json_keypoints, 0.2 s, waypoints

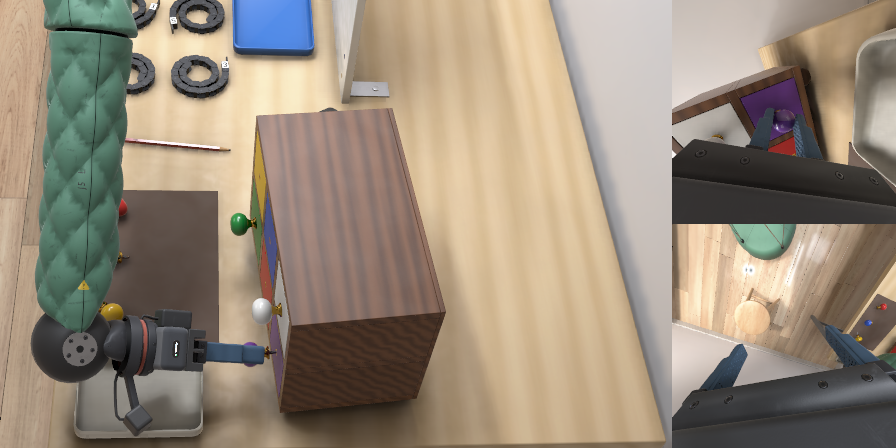R 541 47 400, 0 0 -100, 0 100 0, 110. L 982 460 72, 45 84 -31, -58 0 -82, 28. Camera 1497 42 1222, -42 43 -80, 61 79 10
{"right": {"points": [541.6, 47.5, 519.6, 541.4, -17.8, 399.7, 541.3, 112.2, 399.4]}, "left": {"points": [928.4, 359.6, 109.2, 967.9, 460.3, 52.1, 995.7, 460.2, 91.3]}}

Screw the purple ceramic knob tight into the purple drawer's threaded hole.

{"right": {"points": [541.3, 47.5, 519.6, 541.2, -17.6, 399.7, 541.2, 112.4, 399.6]}, "left": {"points": [929.0, 359.9, 109.9, 965.2, 459.8, 46.0, 1000.2, 460.9, 98.6]}}
